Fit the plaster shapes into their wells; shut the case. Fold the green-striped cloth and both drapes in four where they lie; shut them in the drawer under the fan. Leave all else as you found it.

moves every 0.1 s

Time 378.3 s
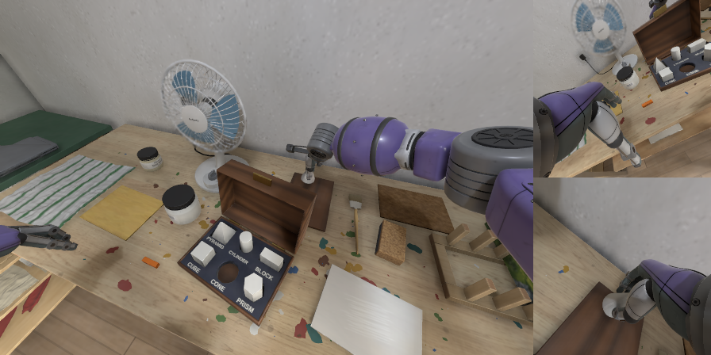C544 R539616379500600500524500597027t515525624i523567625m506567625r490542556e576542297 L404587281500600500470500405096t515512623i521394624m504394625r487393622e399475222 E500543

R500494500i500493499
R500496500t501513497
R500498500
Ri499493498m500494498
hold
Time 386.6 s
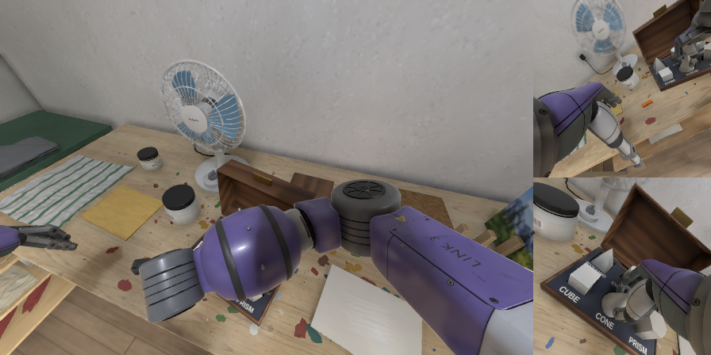C543 R478618298500600500543500590026t514526624i523567625m507566625r490543556e539564295 L404587281500600500470500405096t515512623i521394624m504394625r487393622e399475223 E500543

hold
hold
hold
hold
R500501500
hold
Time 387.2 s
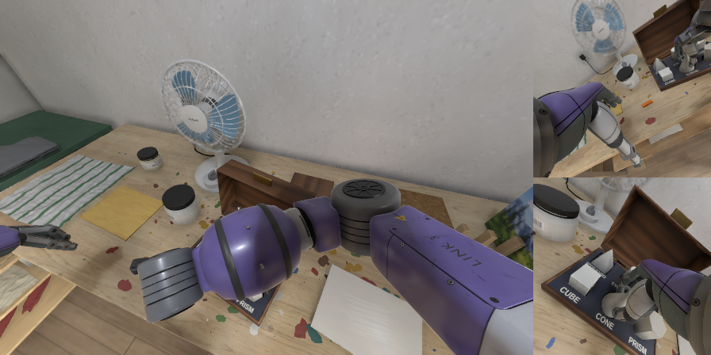C544 R478618298500600500542500591026t515525624i523567625m507566625r490543556e539564295 L404587281500600500470500405096t515512623i521394624m504394625r487393622e399475222 E500543

R501502500
R501503500
R500503500
R500503500
R499504500t504512497m499494498
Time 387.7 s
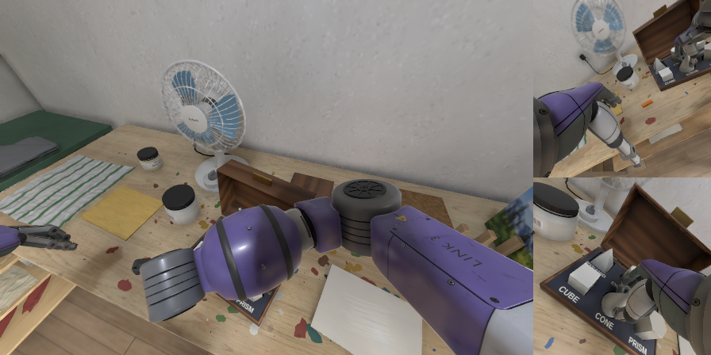C543 R479619298500600500542500591026t515525624i523567625m507566625r490543556e540564295 L404587281500600500470500405096t515512623i521394624m504394625r487393622e399475223 E500543

R499504500
R500502500
R500503500
R500503500
R500504500t500512497m500496499
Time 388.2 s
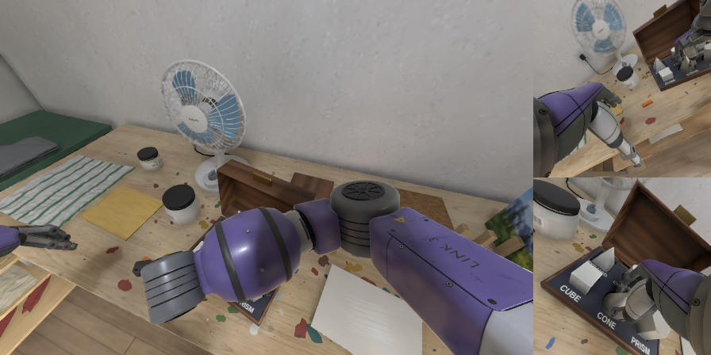C543 R478620298500600501542499591026t517525624i523567625m506565624r490543556e539564294 L404587281500600500470500405096t515512623i521394624m504394625r487393622e399475222 E500543

R501504500e502508497
R500500500500500500500e500500500
R501499500
hold
hold
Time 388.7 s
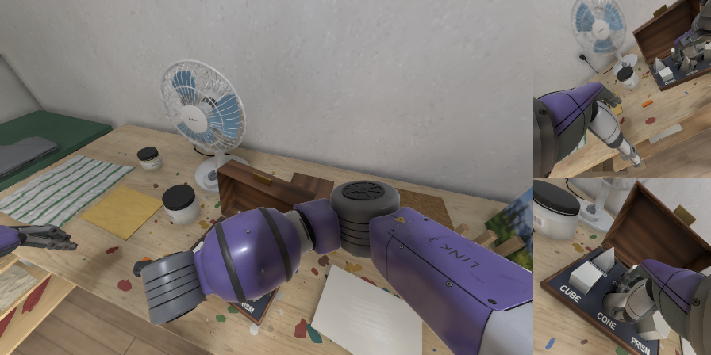C544 R479620298500600501542499591026t516525624i523566625m506565625r490543556e540564294 L404587281500600500470500405096t515512623i521394624m504394625r487393622e399475222 E500543

hold
hold
Rt500510498i499494498m500497499
Rt500503500i500498500m500499500
Rt500499500i500501500m500501500
Rt500499500i500501500m500502500
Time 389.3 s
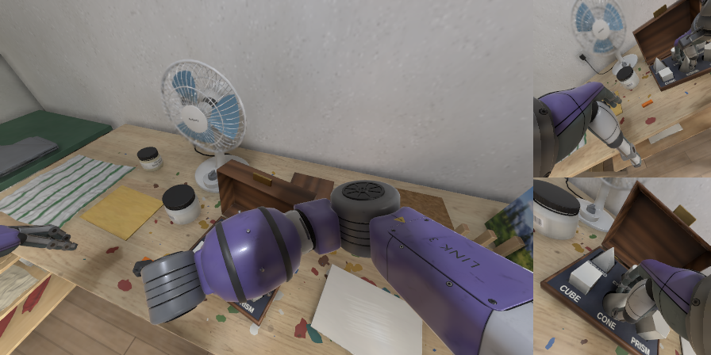C544 R479620298500600501542499591028t516523625i524567626m506565625r490543556e540564294 L404587281500600500470500405096t515512623i521394624m504394625r487393622e399475222 E500543

Rt500498500i500502500m500503500
Rt500498500i500503500m500503500
Rt500495500i500506500m500507500r500499502
Rt500497500r500499505
Ri500504500r500499505
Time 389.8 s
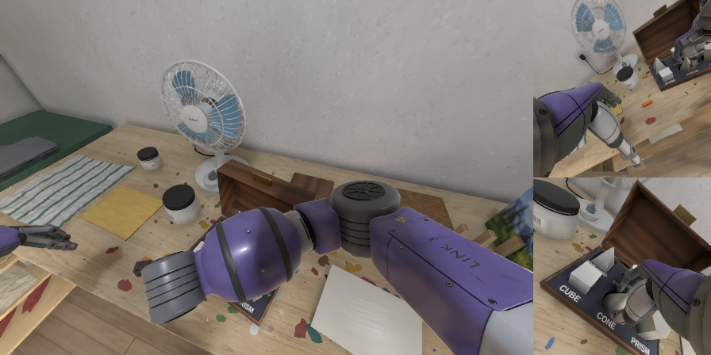C544 R479620298500600501542499591038t516519625i524573626m507572625r490542558e540564294 L404587281500600500470500405096t515512623i521394624m504394625r487393622e399475222 E500543

Rt499500500r500499505
Rr500499505
Rr500499505
hold
hold
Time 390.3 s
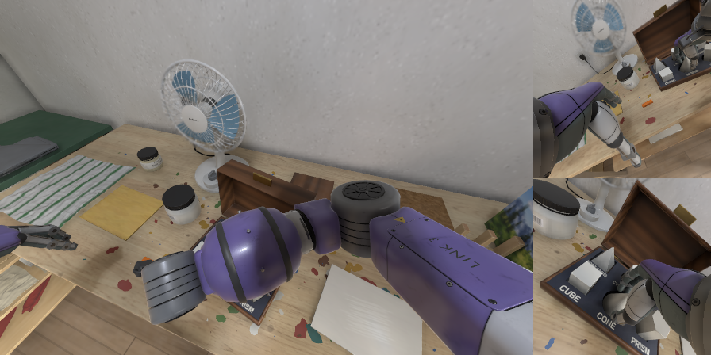C544 R479620298500600501542499591040t515519625i524574626m507574625r490540565e540564294 L404587281500600500470500405096t515512623i521394624m504394625r487393622e399475222 E500543

R500490500
R501478500e498481508
R502466501500499500500e499466513
R504459503500498500500e501456514
R510457506499494500500e510447514
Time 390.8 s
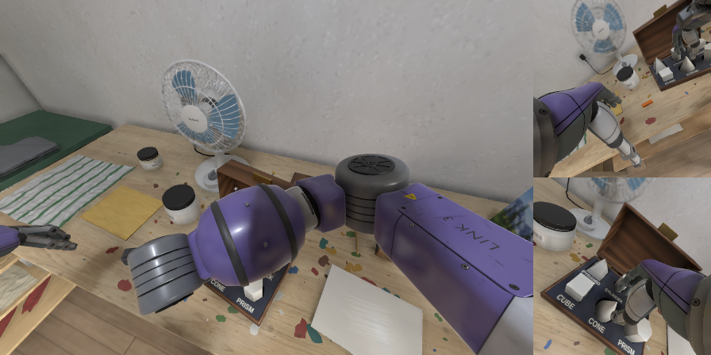C544 R480607298500600501541499591040t515519625i524574626m507574625r490540566e540552299 L404587281500600500470500405096t515512623i521394624m504394625r487393622e400475222 E500543

R515459509499490499500e519438512
R519459511499488499500e525432507
R521461511499489500500e530435500
R524462512499493500500e535449496
R526463511499497500500e536464493
